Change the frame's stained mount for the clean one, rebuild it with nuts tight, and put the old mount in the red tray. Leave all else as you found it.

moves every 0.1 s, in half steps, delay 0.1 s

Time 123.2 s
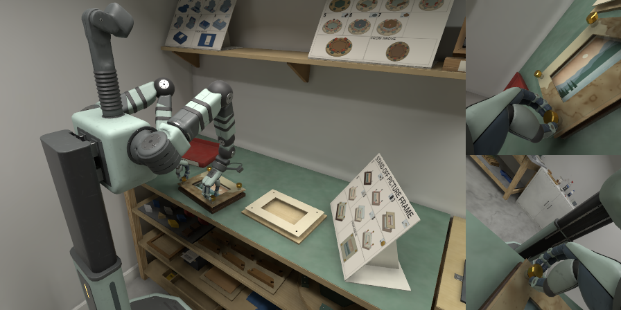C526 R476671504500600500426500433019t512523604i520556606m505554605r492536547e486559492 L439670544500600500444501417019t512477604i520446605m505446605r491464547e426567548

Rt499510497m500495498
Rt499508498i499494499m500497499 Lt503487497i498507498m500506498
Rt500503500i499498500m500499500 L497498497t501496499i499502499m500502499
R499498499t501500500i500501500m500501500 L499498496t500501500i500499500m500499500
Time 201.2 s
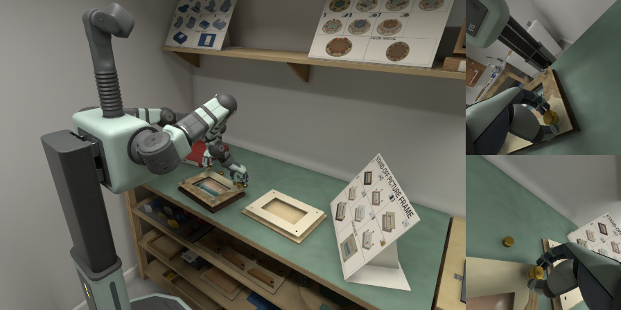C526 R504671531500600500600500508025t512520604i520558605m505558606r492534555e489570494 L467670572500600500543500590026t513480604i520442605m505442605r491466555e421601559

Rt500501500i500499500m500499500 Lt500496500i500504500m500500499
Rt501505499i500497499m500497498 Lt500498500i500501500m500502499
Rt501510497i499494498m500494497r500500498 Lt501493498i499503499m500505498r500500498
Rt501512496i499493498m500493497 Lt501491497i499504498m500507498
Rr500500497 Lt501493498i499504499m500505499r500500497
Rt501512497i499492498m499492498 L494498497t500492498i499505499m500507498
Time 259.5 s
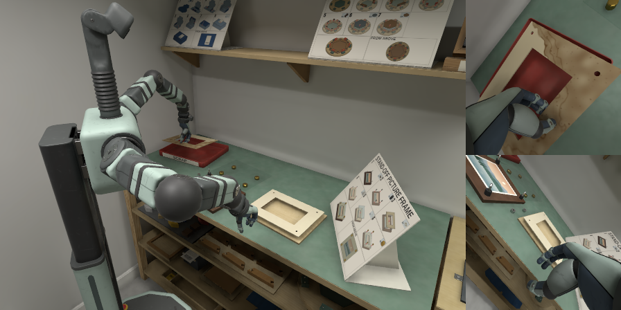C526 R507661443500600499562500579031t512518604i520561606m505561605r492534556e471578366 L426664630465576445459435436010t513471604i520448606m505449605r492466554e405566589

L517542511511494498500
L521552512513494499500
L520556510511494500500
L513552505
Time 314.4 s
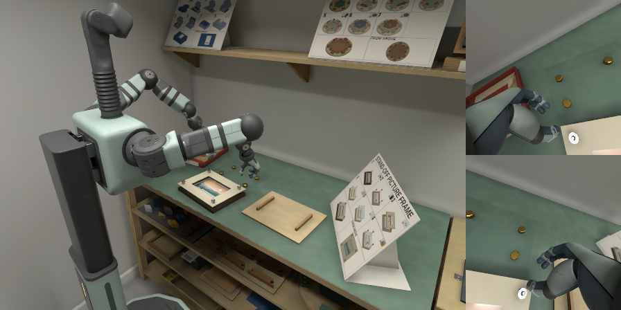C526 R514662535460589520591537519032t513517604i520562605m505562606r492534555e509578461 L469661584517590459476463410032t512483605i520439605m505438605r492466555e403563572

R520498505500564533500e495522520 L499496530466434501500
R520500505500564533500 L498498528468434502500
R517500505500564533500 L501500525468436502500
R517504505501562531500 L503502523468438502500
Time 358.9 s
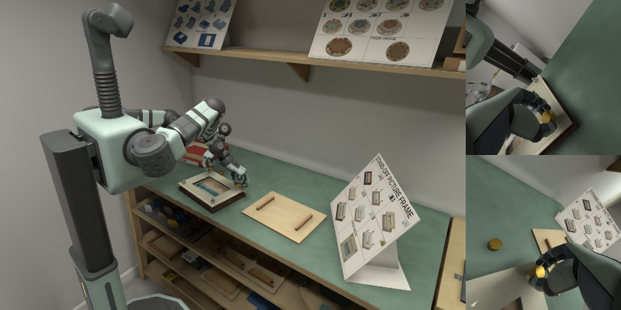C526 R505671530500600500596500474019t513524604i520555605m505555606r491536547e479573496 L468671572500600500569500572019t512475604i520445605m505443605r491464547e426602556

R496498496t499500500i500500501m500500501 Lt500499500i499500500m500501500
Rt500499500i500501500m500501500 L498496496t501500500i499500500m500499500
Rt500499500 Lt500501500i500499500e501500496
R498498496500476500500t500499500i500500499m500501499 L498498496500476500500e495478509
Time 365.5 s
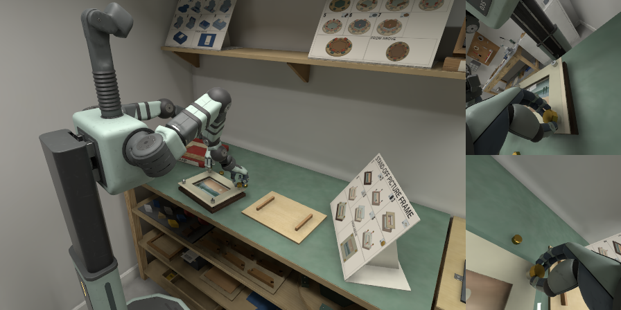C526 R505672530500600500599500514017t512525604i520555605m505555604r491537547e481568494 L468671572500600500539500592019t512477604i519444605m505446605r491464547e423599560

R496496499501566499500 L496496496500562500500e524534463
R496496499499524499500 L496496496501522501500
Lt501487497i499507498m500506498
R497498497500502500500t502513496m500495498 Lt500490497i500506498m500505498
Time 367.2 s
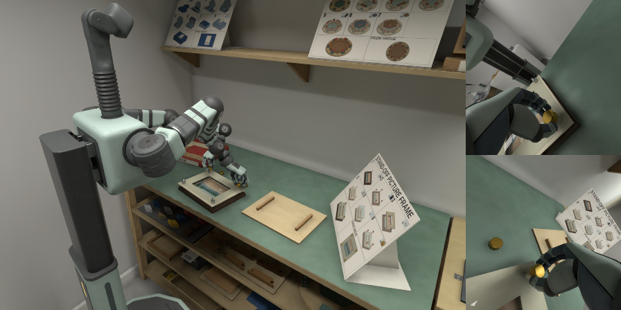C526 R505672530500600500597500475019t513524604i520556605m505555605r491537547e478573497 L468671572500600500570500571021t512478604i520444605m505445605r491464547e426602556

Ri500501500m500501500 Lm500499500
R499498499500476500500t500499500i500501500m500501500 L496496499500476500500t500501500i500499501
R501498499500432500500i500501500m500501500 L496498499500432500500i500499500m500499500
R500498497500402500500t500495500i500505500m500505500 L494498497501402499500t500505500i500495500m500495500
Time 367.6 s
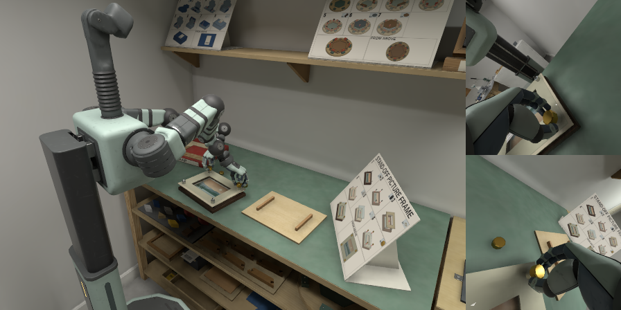C526 R505671531500600500600500498023t513522604i520558605m504557605r491537547e480569494 L467671572499600500552500585024t512479604i520443605m505443606r491464547e424599559

R497498497500394500500t500493500i500506500m500507500r500499504 L496496496501392499500t500505500i500494500m500492499r500501504
R497498497500394500500i500504500m501506500 L498496496500392500500t501504500r500502505
R498498496501398499500r500499504 L498498496500396500500m500497500r500502506
R501498496503400500500t500499500r500499504 L498498496501400499500t501501500r500501504
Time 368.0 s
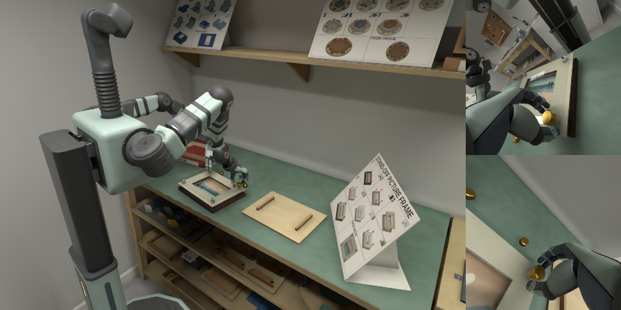C526 R504672531501600499573500569035t513515604i520563605m505563605r491535551e489560483 L467670571499600500476500597035t512484604i520437605m505436605r492466552e415581568

R501498496501400501500r500499504 L497498497501402499500r500500503
R500496497501398501500r500499504e548514446 L499498499500400497500t500501500e455448521
R499496499501396501500 L499500499500396497500m501500500
R499498499500392500500 L499498499501394499500
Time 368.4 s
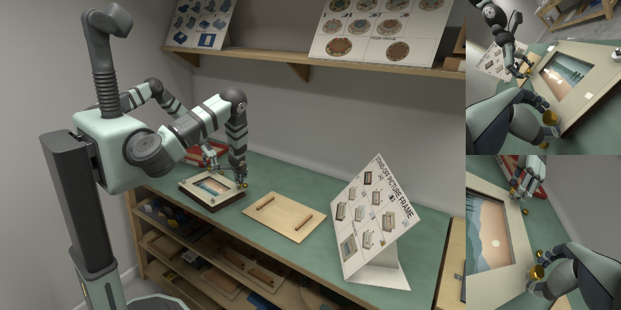C526 R505671530500600500507500600036t513515604i520563605m505564605r491534555e498561472 L467670571500600500415500553036t512485604i520437605m505436605r492466555e406568572

R499500499500390500500 L500498500501392499500
R500500497500392500500 L500498500501392499500
R500500497500394500500 L500498497501394499500
R500498497500396500500 L500498497501396499500e540492469
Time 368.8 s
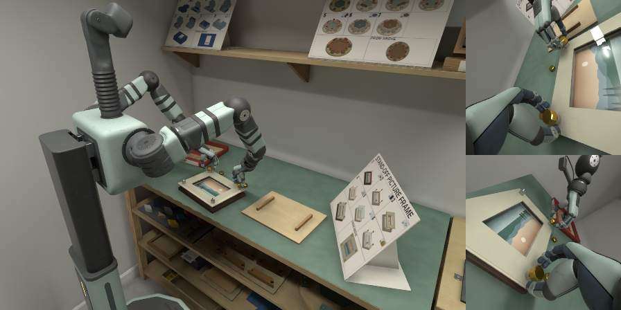C526 R505671531501600500432500574036t513515604i520563605m505564605r491534556e500570475 L467670571500600499403500476036t512485604i520437605m506436605r492466555e406562570

R498498496499398501500 L501498499503398500500
R498500496499400501500 L503498497503400500500
R498500496499398499500 L503496497501396499500
R498500496499396499500 L501498496500392500500
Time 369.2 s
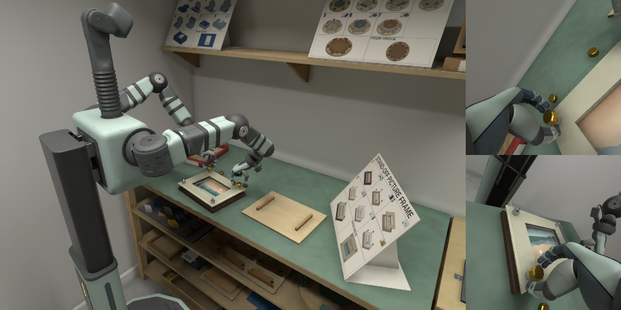C526 R505671530500600500400500505036t513515604i520563605m505564605r491534556e498588482 L468670571500600499446500416036t512485604i520437605m506436605r492466555e419565560

R497498497499396499500e457590537 L500500497500390500500
R496498496499398499500 L498500496501392501500
R491496497499428499500 L496500493501426501500
R493496496 L496500493500468500500
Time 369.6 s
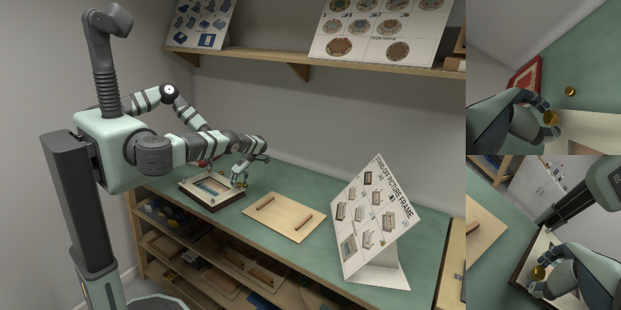C526 R505672531500600500420500440036t513515604i520563605m505564605r491534556e490602489 L468670571500600500514500401036t512485604i520437605m506436605r492466555e430574549

R496496496499496499500
R496496496
R496498496500500500500
hold
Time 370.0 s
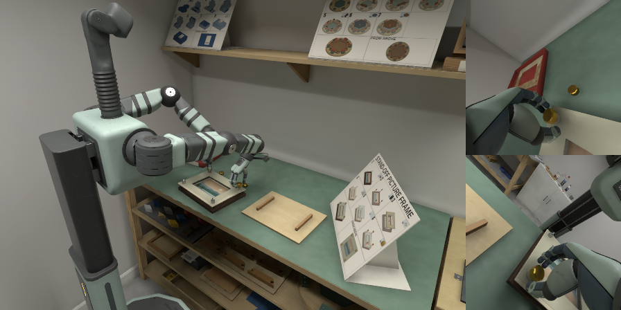C526 R505671530500600500421500438036t513515604i520563605m505564605r491534556e489603489 L468670570500600500517500401036t512485604i520437605m506436605r492466555e431575548

hold
L499498499
R494496495
R493496493
hold
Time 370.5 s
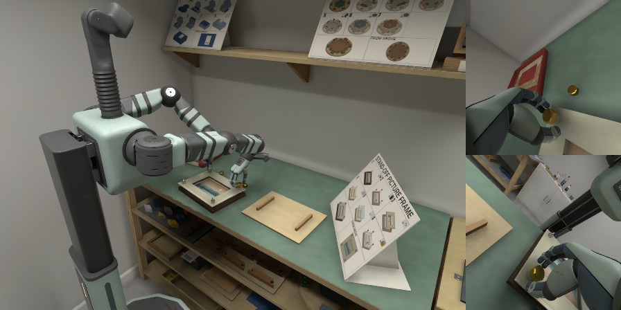C526 R505671530500600500421500438036t513515604i520563605m505564605r491534556e489602489 L468670570500600500517500401036t512485604i520437605m506436605r492466555e431575548

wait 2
Rt500503500i500497500m500497500 Lt500497500i500503500m500503500
Rt500505500i500495500m500495500 L497498500t500495500i500505500m500505500
R496498499m500495500 Li500505500m500505500
Rt500504500i500495500m500495500 Lt500496500i500505500m500505500
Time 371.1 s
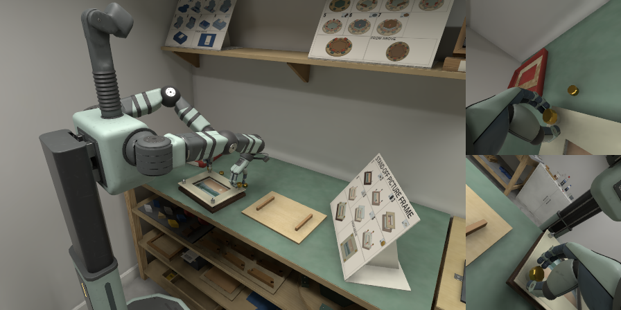C526 R505671530500600500421500439029t513518604i520560605m505560605r491534556e489602489 L468670570500600500517500401029t513482604i520440605m506440605r492466555e431575548

Rt500504500i500495500m500495500 Lt500496500i500501500m500505500
R494496495t500504500 Lm499500500
Rt500501500i500499500m500499500 Lt500501500i499502499m500501499
Rt500508498i500497499m500497499r500500499 Lt500496499i499505499m500504498
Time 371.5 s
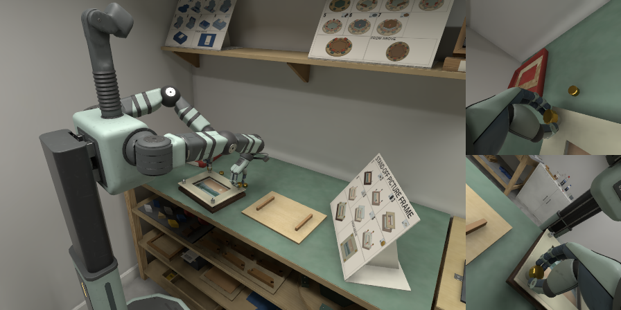C526 R505671530500600500421500438022t513520605i520555605m505555605r491534556e489602489 L468670571500600500517500401024t513478604i520442606m505441606r492466555e431575548

Rt501515495i499494498m500494497r500500497 Lt501490497i499508498m500508497r500500498
Rt501518495i499492498m500493497 Lt502483495i499511498m499510497
Ri499493498 L497498497r500500497
Rt501518495i499491498m499492498r500500498 Lm500509497
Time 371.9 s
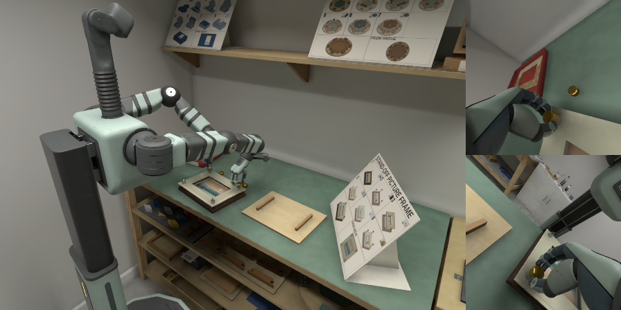C526 R505671531500600500421500439019t513522604i520554605m505554605r491534553e489602489 L468670571500600500517500401019t513475604i520444605m505444605r492466553e431575549

Rm499492497r500500498 Li498509497r500500498
R496496496i499491497r500500498 Lr500500498
R494496497t501516495i499492497m500494497r500500498 Lt501485495r500500498
Rt501514496i499493498m500495498r500500498 L496498499
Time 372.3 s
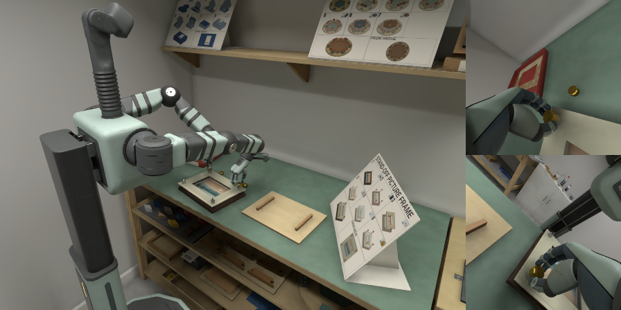C526 R505672531500600499421500439018t513523604i520554605m505553605r492534550e489602489 L468670571500600500517500401019t513475604i520444605m505444605r492466550e431575549

Rr500501498e499496501 Lr500499498
R494494497t501515496i499492498m500494498r500501498
R494494497500516500500 L497498500500518500500
R494496497500558500500 L497498500500558500500r500499498
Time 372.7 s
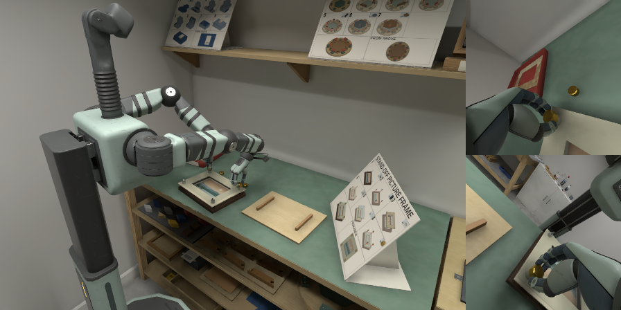C526 R505672531500600499415500447018t513523604i520554605m505553605r491535548e490601489 L468670571499600500506500400019t513476604i519444605m505444605r492465548e430574549

R494496497501592499500t501514496i499493498m500495498r500501499 L497498500500592500500
R494496497501606499500t501513496m500496498 L497498500500606500500
R493496499501606501500t501512497i499494499 L497500503500606500500e431466564
R494496500501602501500t502512497i499495499m500497499e529420458 L497500503499602499500
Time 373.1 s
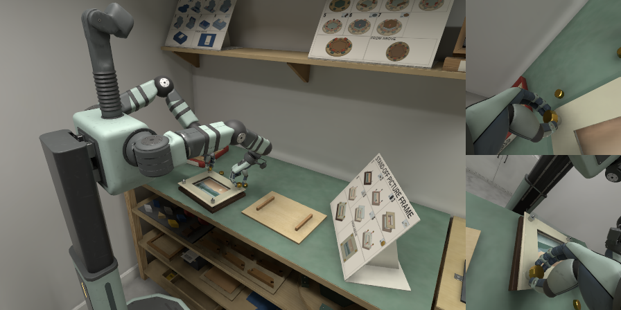C526 R504672530500600500401501512019t512522604i520553605m505553605r491536547e498585481 L468670571499600500442499419019t513476604i519445605m505445605r491464547e419564560

R494496500501600501500t503512497 L496500502499600499500
R494496500501600501500t503511497i499496498 L496500502500602500500
R494496500500602500500t503510498i499497499m500498499 L499500501500604500500
R494496500500604500500t503509498i499498499 L499500501497606500500
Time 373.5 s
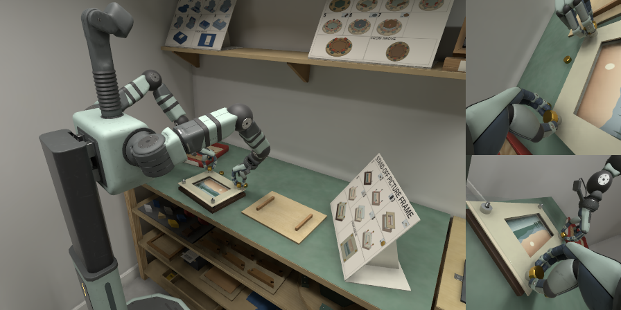C526 R504672531500600499437500577019t512521604i520553605m505554605r491536547e502570472 L468670571499600500402499480019t514477604i519445605m505445604r491464547e406562570

R496496502501606499500t504513497i499496499m500497499 L497500500497608500500
R496496502501608499500t504515496i499495498m500495498e486464500 L497500500499610499500
R496498499500606500500t504516496i499494498 L497500500500608500500t499484495m500506498r500499500
R494498500501604501500t504515496 L497500500499606501500
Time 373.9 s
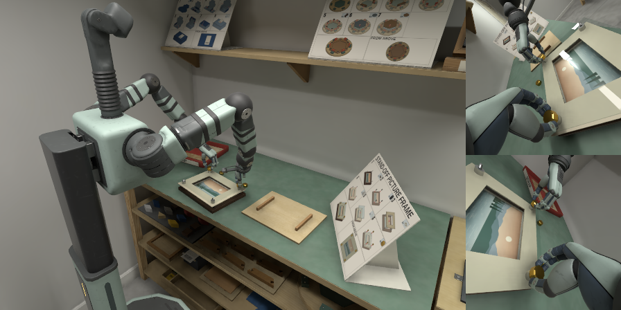C526 R505672530500600499511501599019t512523604i520554605m505554605r491536547e500562471 L468670571501600500417500556019t514477604i519445605m505445605r491464547e406568572

R494498500500600500500m500494498 L497500500499602501500
R494498500500598500500t504515496i499492498m500493497 L496500499500600500500
R494498500500598500500 L496498499501600501500
R494498500499602499500 L497498497500602503500
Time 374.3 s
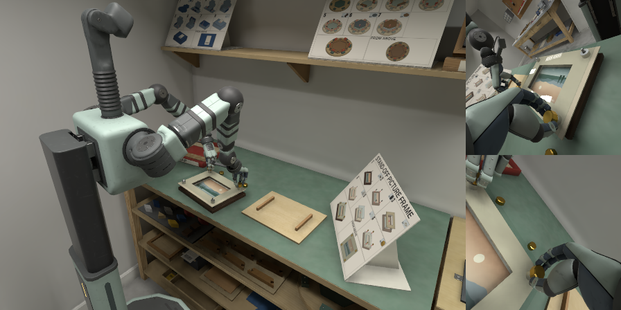C526 R505672530499600500575501566018t512524604i520554605m505555605r491536547e491561481 L468670571501600500478500598019t513476604i519445605m505444605r491463547e415581569

R496498499499606499500t504513496 L497500497500604503500e541592462
R496498499499608499500t504512496 L496498496500606500500
R496498499500610500500t503511497i498493498m500494498 L496498496501606501500
R494498497500584500500 L497498494501580501500
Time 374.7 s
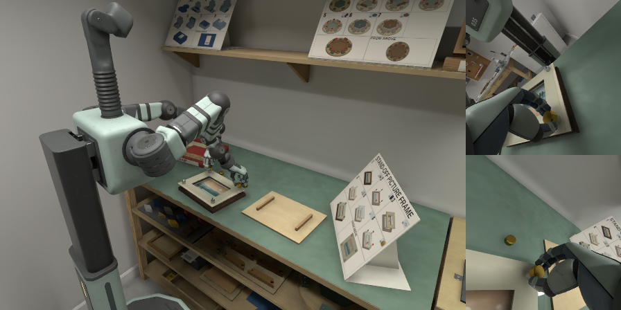C526 R505671530500600500600500493019t513523604i520554605m505555605r491536547e481570494 L467671572501600500554500584019t512476604i519445605m505444605r491463547e424598559

R494498497500540500500 L496498493500536503500
L494498495
Rt502512497i499492498
R494498497
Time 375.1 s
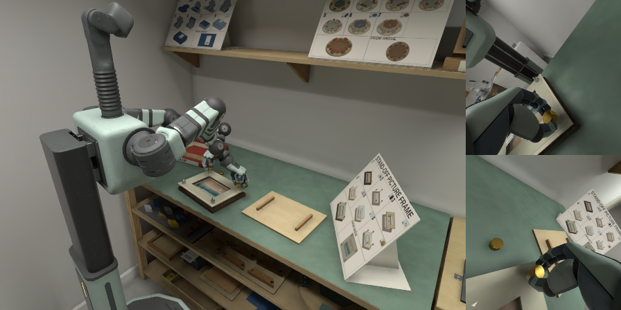C526 R505671530500600501597500476019t514524604i520555606m505555605r491536547e479573496 L468671572500600500567500574019t512476604i519445605m505444605r491463547e426602556

Rm500493497
Ri498491497
Rt502511497m500494497 L493498493501500499500
hold
hold
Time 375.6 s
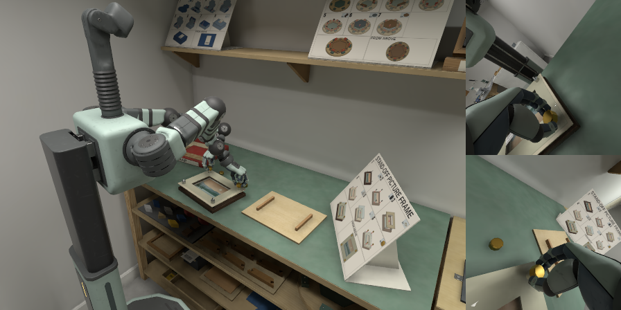C526 R505672530500600500597500476019t514524604i519555605m505555605r491536547e479573496 L468671572500600500567500574019t512476604i519445605m505444605r491463547e426601557

Rt501513496m500493497 Li500507498
Rt501506499i499495499m500496499 L494498495t500493498i500503499m500504499
R496496496t500499500i500499500m500500501 Lt500501500i499500500m500500501
Ri500501500m500501500 Li499499500m500499500
R497498497500492500500t500499500 L496498496500492500500
R497498497499454499500i500500499m500501499 L496498496500456500500t500500499i500499500m500499499
